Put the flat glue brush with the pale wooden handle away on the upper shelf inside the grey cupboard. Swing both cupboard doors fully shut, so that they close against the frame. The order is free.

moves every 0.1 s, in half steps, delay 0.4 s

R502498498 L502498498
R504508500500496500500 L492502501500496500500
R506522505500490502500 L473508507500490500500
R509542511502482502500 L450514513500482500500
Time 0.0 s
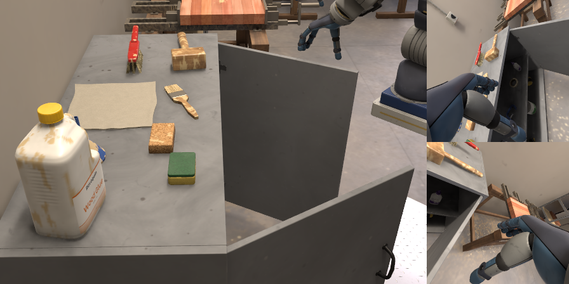C534 R580640680500600500428500569081t513490603i518589604m503590605r489590602e673561648 L568633554500600500572500431081t513510603i518411604m503411605r489410602e642557582

R512560517502472502500 L430520517500472500500
R514572519502466504500 L417526522500468502500
R514574521500466504500 L411528524500466502500
R514576519500464504500 L409528523500464500500
R514576519502464504500 L409526523500464500500
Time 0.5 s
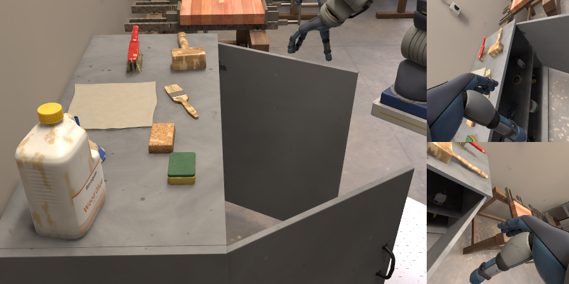C534 R581647681499600501421499562081t513490603i518589604m503590605r489590602e672561649 L560635556501600500579499438081t513510603i518411604m503411605r489410602e639558582

R514576519502464504500 L411526524500464502500
R512576519502464504500 L412526522500464502500
R514576521500464504500 L412526522500464502500
R514576519500464504500e466544565 L411526524500464502500
R514576521502466504500e464546559 L411526524500464502500
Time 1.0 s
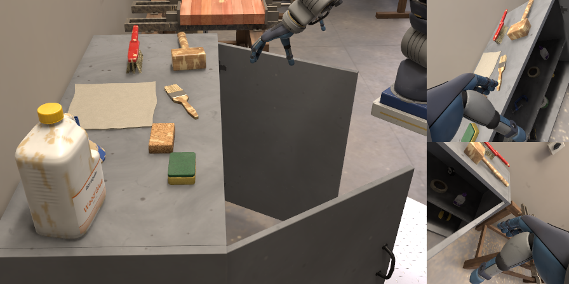C534 R584668687496600501405496532081t513490603i518589604m503590605r489590602e666565660 L535643562501600500594499467081t513510603i518411604m503411605r489410602e627561580

R512574517502468504500e470550559 L412528522498464502500
R512560517500474504500e481546554 L411528524498464500500
R509542513500480502500 L411526524500464500500
R505524507502488502500 L412530522500466502500
L415536522500468502500
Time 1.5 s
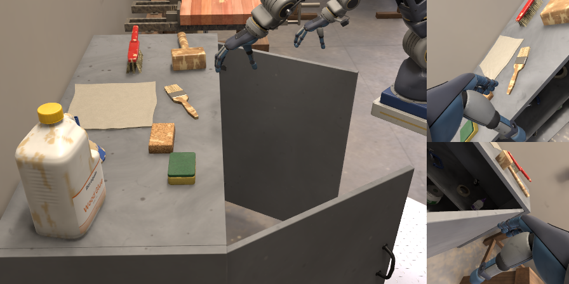C534 R587690693492600500400492499081t513490603i518589604m503590605r489590602e658575677 L510651569500600500600500500081t513510603i518411604m503411605r489410602e609568586

L426544521500474502500
R502498500 L436552518500478502500
L449558511500484502500
L461562510500490500500
L473554505
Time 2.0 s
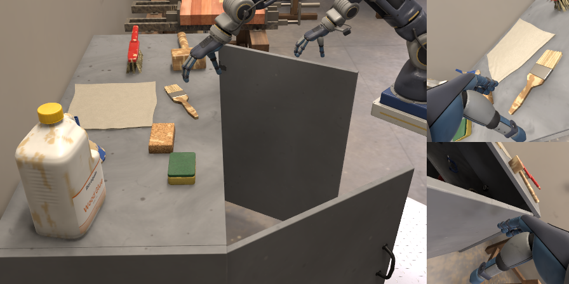C534 R588698695490600499401490487081t513490603i518589604m503590605r489590602e654583686 L486660576500600500595500531081t513510603i518411604m503411605r489410602e588586602

L484544502
L494528501500500502500
hold
L502500500
hold
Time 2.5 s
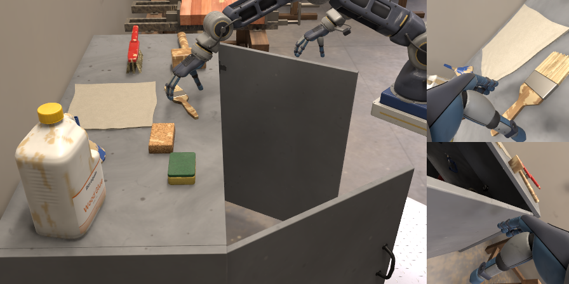C534 R588698695490600499401490487081t513490603i518589604m503590605r489590602e654583686 L475676579501600500591499541081t513510603i518411604m503411605r489410602e575605607

hold
hold
L502496498
R504496498 L504494498
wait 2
Lt500499500i500501500m500501500r500501500
L502500498t500489501i500512501m500512500r500512500
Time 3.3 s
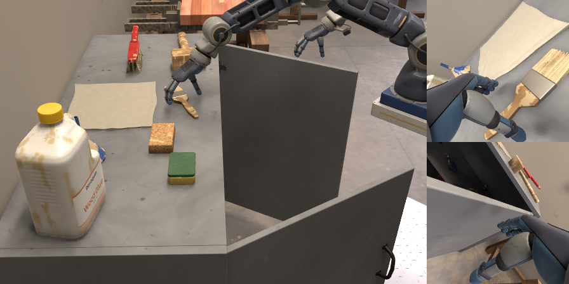C534 R588698695490600499401490487081t513490603i518589604m503590605r489590602e654583686 L474679579500600500591500541081t513510603i518411604m503411605r489410602e574608607

L504504496i500514501r500512500
L507508495500498500500t500486500i500513500m500512500r500511500
L506506497t500497500i500501500m500501500r500506500
L506508497t500498500i500501500m500501500r500502500
L506508497t500492500i500505500m500502500r500504500
L507508495t501478498i500513499m500507499
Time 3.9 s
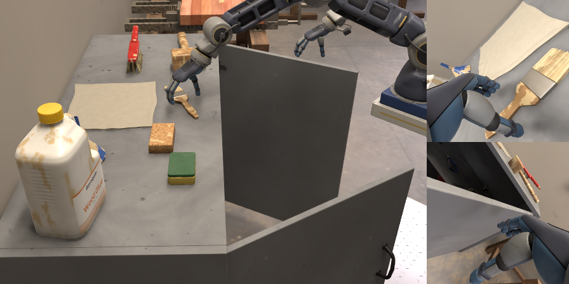C534 R588698695490600499401490487081t513490603i518589604m503590605r489590602e655583686 L474679578500600500591500541069t513502604i518422605m503420605r490419602e574607607

L504508496t500497500i500502500m500505500r500503500
L504508496
L504508498500498500500
L502508498
L502510500
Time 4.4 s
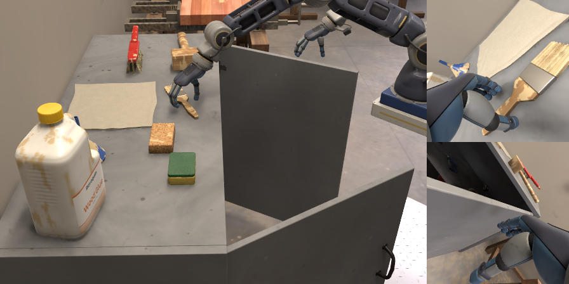C534 R588698695490600499401490487081t513490603i518589604m503590605r489590602e655583686 L476682578500600500591500542048t513489604i518431605m503426605r490427602e574608607

L502510500
L502510500
L502510498
L504514500
L502498500
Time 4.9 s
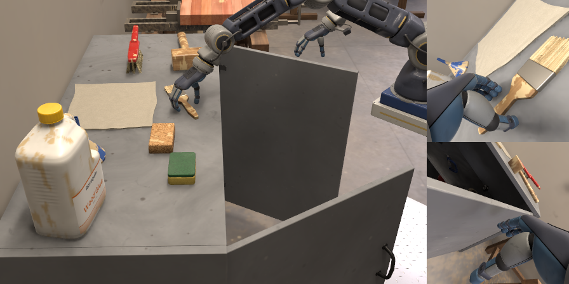C534 R588698695490600499401490487081t513490603i518589604m503590605r489590602e655583686 L476684577500600500591500542051t513492604i518429605m503428605r490428602e573609608

hold
hold
L504498498
hold
hold
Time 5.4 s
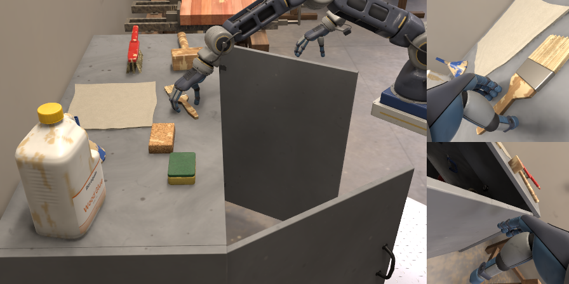C534 R588698695490600499401490487081t513490603i518589604m503590605r489590602e655583686 L476685577500600500591500542052t513493604i518429605m503428605r490428602e573609607

Lt500495500i500505500m500505500r500505500
hold
Lt500495500i500505500m500505500r500505500
Lt500496500i500505500m500505500r500505500
Lt500496500i500505500m500505500r500505500
Lt500496500i500505500m500505500r500505500
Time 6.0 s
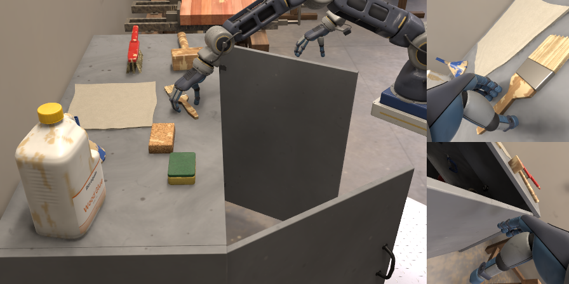C534 R588698695490600499401490487081t513490603i518589604m503590605r489590602e655583686 L476685577500600500591500542048t513491604i518431605m503430605r490430602e573609608

Lt500496500i500505500m500505500r500505500
Lt500501500i500501500m500505500r500505500
Lm500505500r500505500
Lt500494499i500504499m500501499r500504500
Lt501479496i500512498m500503499
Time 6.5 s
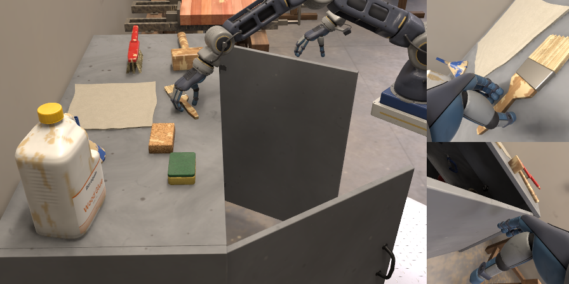C534 R588698695490600499401490487081t513490603i518589604m503590605r489590602e655583686 L476685577500600500591500542035t513485605i518437606m504438605r490438602e573609608

Lt503467489i500518495m500506497
Lt503465487i499520494m500509497r500506498
Lt503466487i499521494m500511497r500507498
L502494500
L502482498
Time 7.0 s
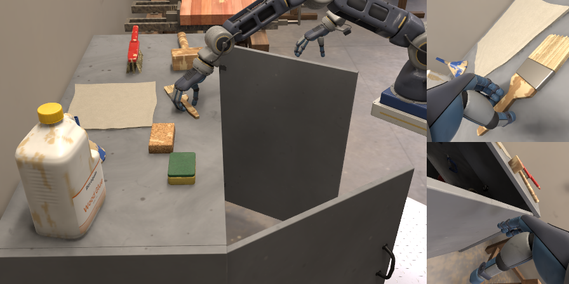C534 R588698695490600499401490487081t513490603i518589604m503590605r489590602e655583686 L476685577500600500591500542032t513484604i518439605m503440605r490443603e573609608

L508466499500502500500
L520452500500506500500
L540454502502510500500
L568470503502516500500
L590488505500522500500
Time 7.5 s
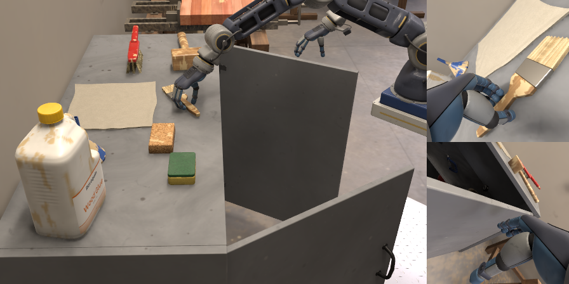C534 R588698695490600499401490487081t513490603i518589604m503590605r489590602e655583686 L476683577500600500591500542030t514482604i517439605m503441605r489444602e574608608

L602496504500526500500
L604500506500528500500
L602500506500526500500t501466486i500522493
L594500505502524498500
L582498504502522498500
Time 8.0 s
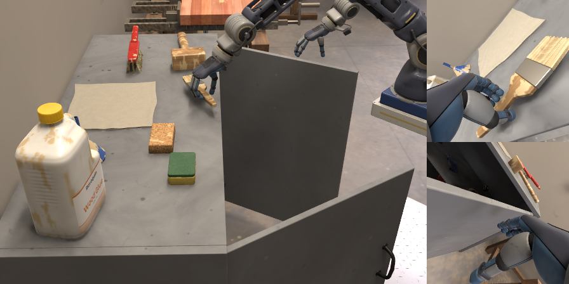C534 R588698695490600499401490487081t513490603i518589604m503590605r489590602e655583686 L492676578500600500596500529030t514482604i517439605m503441605r489444602e584591604

L566498502500518500500
L548498503500512500500
L530498501502508498500
L514498499t500466486
hold
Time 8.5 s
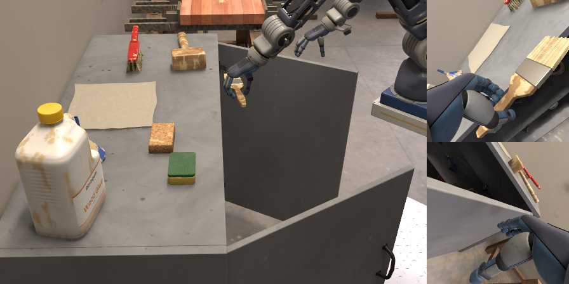C534 R588698695490600499401490487081t513490603i518589604m503590605r489590602e655583686 L517676579500600500600500506030t514482604i517439605m503441605r489444602e600574585

hold
hold
hold
hold
L502500498
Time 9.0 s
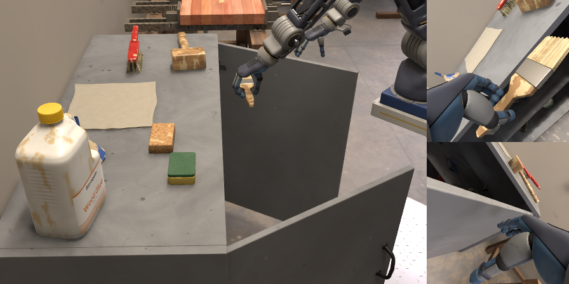C534 R588698695490600499401490487081t513490603i518589604m503590605r489590602e655583686 L522676580500600500600500501030t513482604i517439605m503441605r489444602e605572579

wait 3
R502500500 L502500500t500466487
R502508498e500512500 L502508500e500510502
R502522498e500524500 L502520498e500524502
R502534498e500536500 L500534498e500536500
R502542500e498544502 L500542500500500502500e498542498
R502552500e492550503 L502552500e494548495
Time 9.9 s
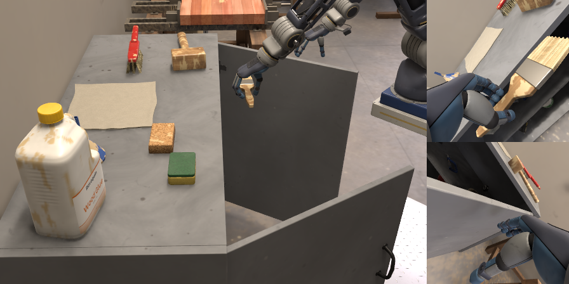C534 R588698695490600499401490487081t513490603i518589604m503590605r489590602e655583686 L522677580501600501600499501030t513482604i517439605m503441605r489444602e605572579

R500548500e494548501 L502546498e496546498
R500540498e500544502 L502540498e500542502
R502540498e500542502 L502540500e498542502
R504540500e500542500 L502540500e498540502
R502538500e500542500 L502538500e500540502
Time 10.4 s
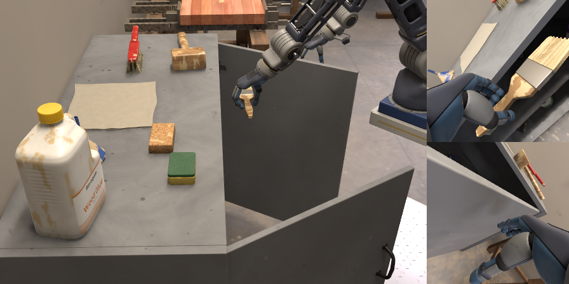C534 R588708695490600499401490487081t513490603i518589604m503590605r489590602e654593686 L522687580500600500600500501030t512483604i517439605m503441605r489444602e604582578

R502538500e500542500 L502536498e500540502
R502538500e500542500 L502538498e500540502
R502538498e500540500 L502538498e500540502
R500538498e500540500 L502538500e500540502
R500538498e500540500 L500536500e500540502
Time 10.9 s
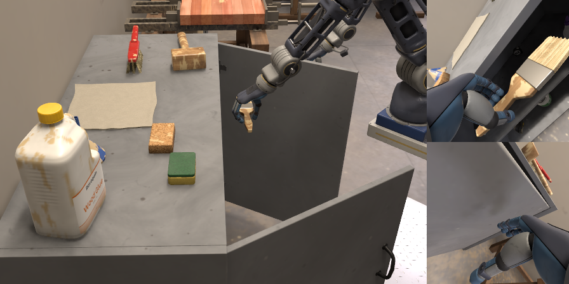C534 R588720695490600499401490487081t513490603i518589604m503590605r489590602e654605686 L522699580500600500600500501030t512483604i517439605m503441605r489444602e604593578

R502538500e500542500 L500538500e500540502
R502536500e502540500 L502536498e502540502
R502530500e506536499 L502528498e506538503
R502518498e506524499 L502516498e506526503
Le502510504
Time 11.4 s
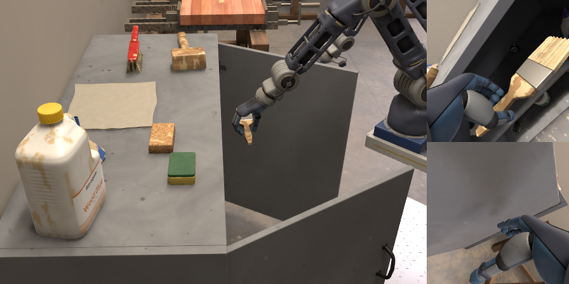C534 R588731695490600499401490487081t513490603i518589604m503590605r489590602e653616686 L522710580500600500600500501030t512483604i517439605m503441605r489444602e604604578

hold
hold
R500500500
hold
L500504500
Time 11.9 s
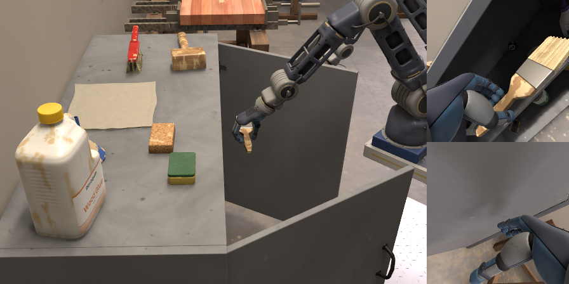C534 R588738695490600499401490487081t513490603i518589604m503590605r489590602e655623686 L522716580500600500600500501030t512483604i517439605m503441605r489444602e605612579

L498524500
L494548501
L490574501
L486592501
L484604500
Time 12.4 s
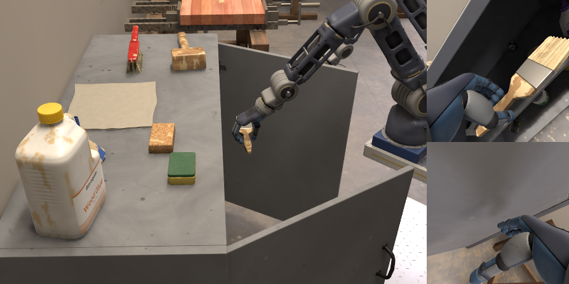C534 R588738695490600499401490487081t513490603i518589604m503590605r489590602e654623686 L522717580500600500600500501030t512483604i517439605m503441605r489444602e605612578

L482606500
L476604502
L466600501
L450594501
L436582500
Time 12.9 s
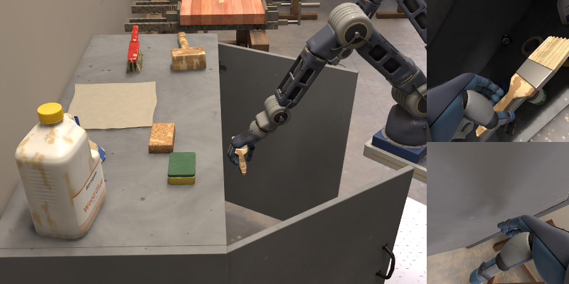C534 R588738695490600499401490487081t513490603i518589604m503590605r489590602e654623686 L518741580500600500600500501030t512483604i517439605m503441605r489444602e590624576

L420566500
L410552499
L407544501
L414542500
L430546501
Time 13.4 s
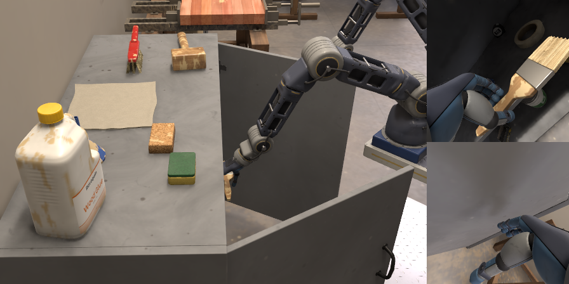C534 R588738695490600499401490487081t513490603i518589604m503590605r489590602e654623686 L504766580500600500600500501030t512483604i517439605m503441605r489444602e574648575

L448548499
L468546499
L486536501
L496518500
hold
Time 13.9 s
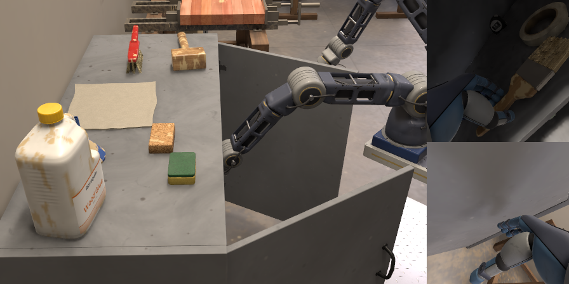C534 R588738695490600499401490487081t513490603i518589604m503590605r489590602e654623686 L482780581501600501600499501030t512483604i517439605m503441605r489444602e566673579

hold
hold
hold
hold
L500496500
hold
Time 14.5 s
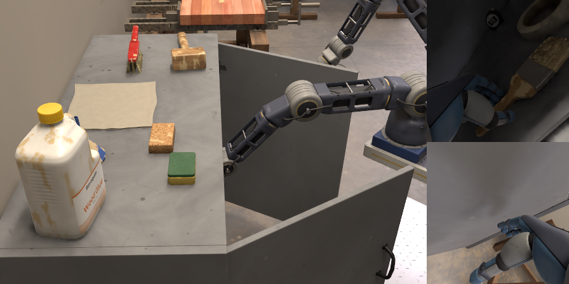C534 R588738695490600499401490487081t513490603i518589604m503590605r489590602e654623686 L479787581500600500600500501030t512483604i517439605m503441605r489444602e565685580

Li500521494m501510496r501506498
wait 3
L502502500
L502506500
L502506500
L500506500
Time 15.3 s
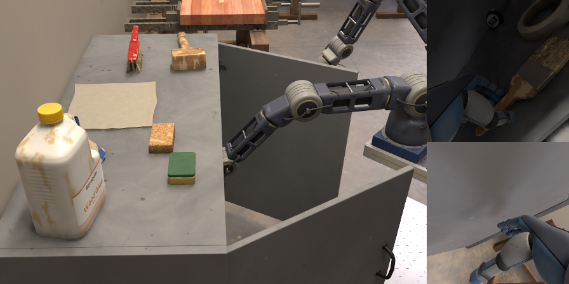C534 R588738695490600499401490487081t513490603i518589604m503590605r489590602e654623686 L479786581500600500600500501030t512483604i518439605m504441605r490444602e565685580

L500506500
L502506500
L502506498
L502506498
L502508498
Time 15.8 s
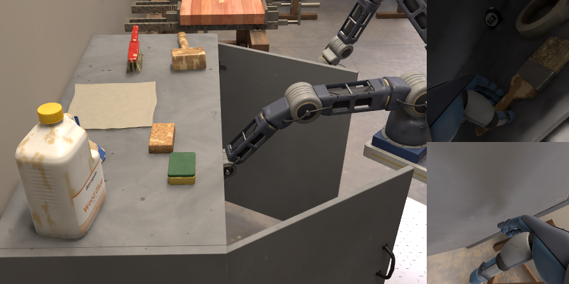C534 R588738695490600499401490487081t513490603i518589604m503590605r489590602e654623686 L479789581500600500600500501030t512483604i518439605m504441605r490444602e565687580

L502512498
L502498500
Lt502464486i499518494m500509497r501505499
hold
L502498498
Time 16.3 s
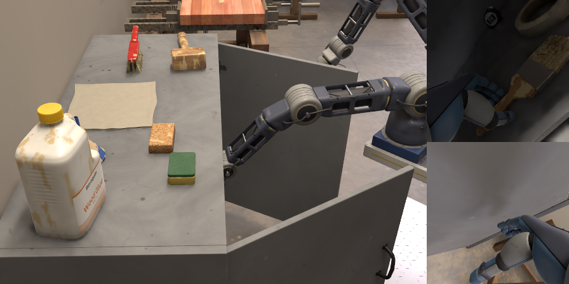C534 R588738695490600499401490487081t513490603i518589604m503590605r489590602e654623686 L478790581499600501600501501030t512484604i518440605m504442605r490444602e565688580

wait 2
Lt502476493i500513497m500506498r500504499
Lt500494499i500503499m500502499r500501500
L502498500498498500500t500501500i500498500m500499500r500498500
Lt500503500i500496500m500496500r500496500
L502498500500500500500t500507499i500494500m500493500r500492500
Lt501507499i500491500m500491500r500490500
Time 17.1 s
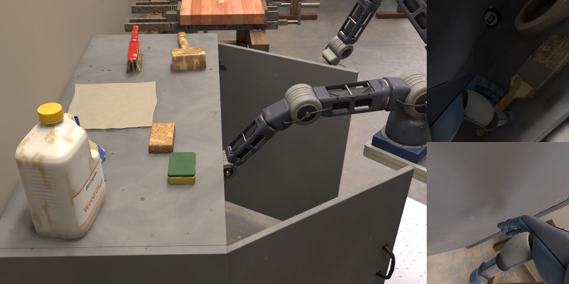C534 R588738695490600499401490487081t513490603i518589604m503590605r489590602e654623686 L478789581500600501600500501031t512484604i517440605m503441605r490443602e565688580

Lt501503500i500491500m500495500r500493500
Lt501499500i500493500
L500492500
L502476500i500502500
L504456500i500506500
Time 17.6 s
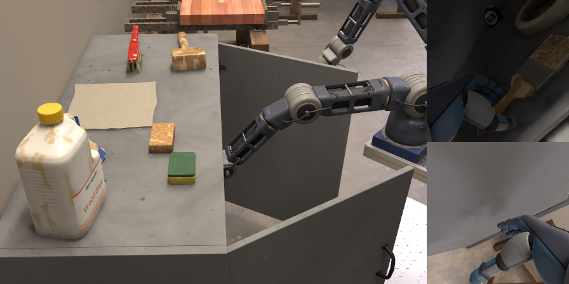C534 R588738695490600499401490487081t513490603i518589604m503590605r489590602e654623686 L479790581500600500600500502046t512491604i517432605m503433605r490434603e564688581

L514440499
L530434501
L556436501
L578446502
L588452503
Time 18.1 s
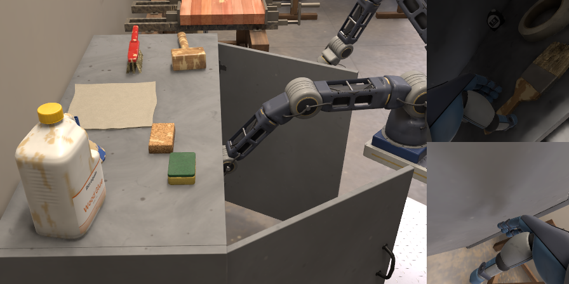C534 R588738695490600499401490487081t513490603i518589604m503590605r489590602e654623686 L479783581500600500600500502045t513489604i518431605m503432605r490432602e564683581

L594456503
L596456501
L594458503
L590460505
L580464502
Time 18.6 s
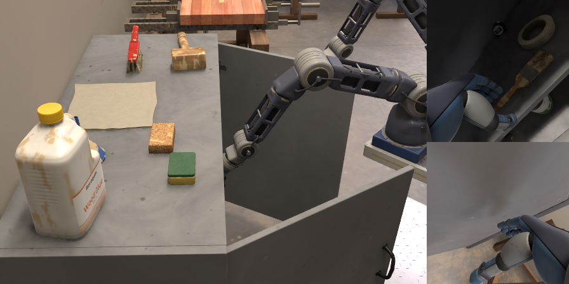C534 R588738695490600499401490487081t513490603i518589604m503590605r489590602e654623686 L497769581499600500600501502044t513489604i518433605m503432605r490432602e569658579

L562472500
L540482500
L520490500
hold
hold
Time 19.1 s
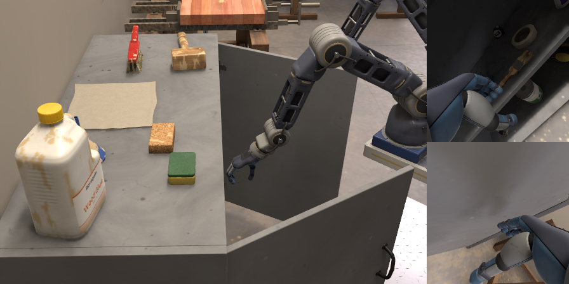C534 R588738695490600499401490487081t513490603i518589604m503590605r489590602e654623686 L521758582500600500600500502044t513489604i518433605m503432605r490432602e579639576

hold
hold
L505484486500498500500
L513466471500496498500
L521446454500492498500
L524432440500490498500
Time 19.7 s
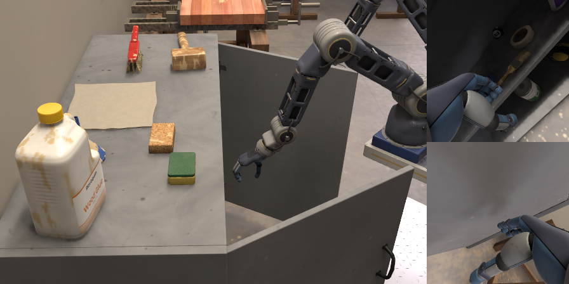C534 R588738695490600499401490487081t513490603i518589604m503590605r489590602e654623686 L524757582500600500600500502044t513489604i518433605m503432605r490432602e581635576

L529422430500492498500
L529420428500492498500
L531420427500490498500
L531420429500490498500
L531418429500490498500
